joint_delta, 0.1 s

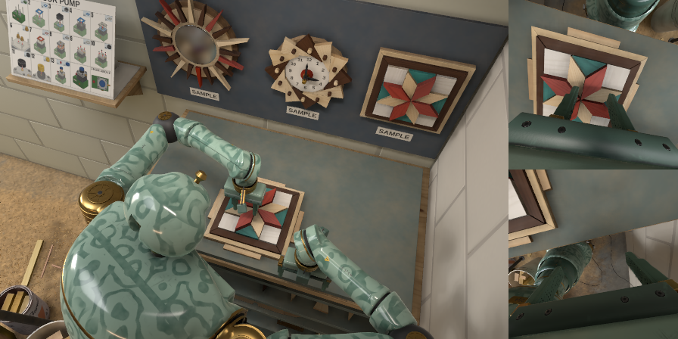R joints 109 50 -102 135 -119 99 28, 358 -183 112, 0 0 -100, 43 -90 0, 110. L joints 94 28 -81 118 130 -121 -23, 402 80 131, 0 0 -100, -44 90 0, 51. Torso joints 287. Base. Camera -41 -374 1136, 45 42 -79, 70 -72 1

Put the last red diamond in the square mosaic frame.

L532499502498535496503531 B500500500
